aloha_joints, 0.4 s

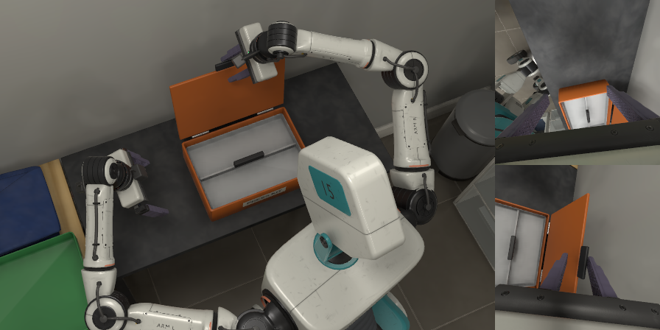R joints 128 29 -101 80 -75 79 -27, 592 -124 323, 48 15 -86, 86 -25 44, 44. L joints 93 48 -68 86 110 -99 -63, 494 199 200, -2 -40 -92, 96 -27 10, 128. Torso joints 269. Base. Camera -89 434 1636, 31 -29 -91, -63 -78 4
[1.627, 0.830, -1.191, 1.494, 1.913, -1.732, -1.096, 1.00, 2.235, 0.513, -1.759, 1.389, -1.315, 1.372, -0.477, 0.34, 0.269, 0.000, 0.000, 0.000]

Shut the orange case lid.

[1.627, 0.831, -1.191, 1.494, 1.913, -1.732, -1.096, 1.00, 2.369, 0.524, -1.766, 1.656, -1.268, 1.439, -0.231, 0.32, 0.269, 0.000, 0.000, 0.000]
